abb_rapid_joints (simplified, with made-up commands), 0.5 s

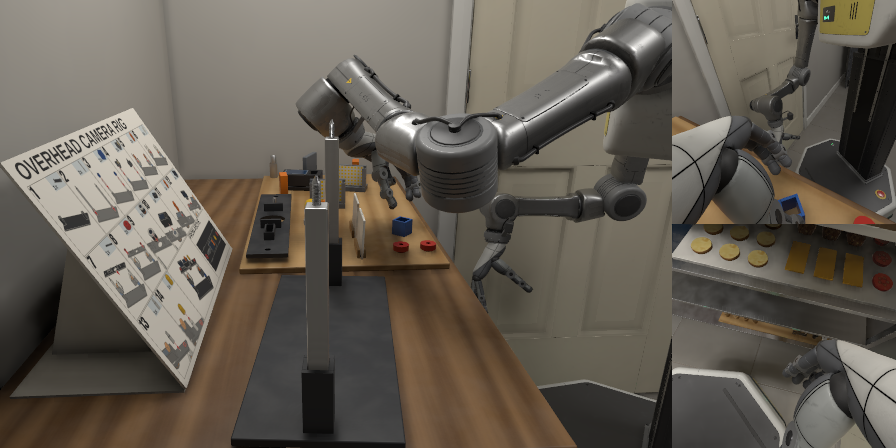R joints 2 14 -33 97 -155 87 -162, 300 -20 556, -62 1 -78, 73 36 -58, 104, tips 9 -10 133, 25 112 135, 7 113 135, -11 113 131. L joints 29 63 -20 110 118 -101 -36, 435 318 888, -47 4 -88, 8 100 0, 54, tips 13 -16 134, 26 -86 135, 7 -86 135, -11 -44 71. Torso joints 671. Base. Camera 7 1220 1177, 51 -79 -33, -84 -54 0
T_ROB_R: MoveAbsJ [1.9,13.5,-33.2,97.4,-155.1,86.5,-162.2], v10, fine, tool0;
T_ROB_R: g_MoveTo 103.7;
T_ROB_R: Set_thumb [8.8,-10.0,133.1];
T_ROB_R: Set_index [24.9,112.3,134.9];
T_ROB_R: Set_middle [6.5,112.7,135.3];
T_ROB_R: Set_ring [-11.4,113.1,131.3];
T_ROB_L: MoveAbsJ [29.2,62.8,-20.2,110.5,118.3,-100.6,-36.0], v10, fine, tool0;
T_ROB_L: g_MoveTo 54.2;
T_ROB_L: Set_thumb [12.8,-15.6,134.0];
T_ROB_L: Set_index [26.1,-85.8,135.1];
T_ROB_L: Set_middle [6.9,-86.3,135.0];
T_ROB_L: Set_ring [-11.0,-43.6,70.9];
Set_torso [671.0];
Set_base [0.0,0.0,0.0];

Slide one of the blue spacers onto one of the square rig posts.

T_ROB_R: MoveAbsJ [1.9,13.5,-33.2,97.3,-155.0,86.5,-162.2], v10, fine, tool0;
T_ROB_R: Set_thumb [8.8,-9.9,133.1];
T_ROB_R: Set_index [24.9,112.2,134.9];
T_ROB_R: Set_ring [-11.4,113.0,131.4];
T_ROB_L: MoveAbsJ [28.1,61.9,-20.8,110.1,116.4,-100.0,-37.2], v40, fine, tool0;
T_ROB_L: g_MoveTo 49.2;
T_ROB_L: Set_thumb [13.8,-19.6,134.0];
T_ROB_L: Set_index [25.1,-81.8,135.1];
T_ROB_L: Set_middle [6.9,-83.3,135.0];
T_ROB_L: Set_ring [-11.0,-43.5,70.1];
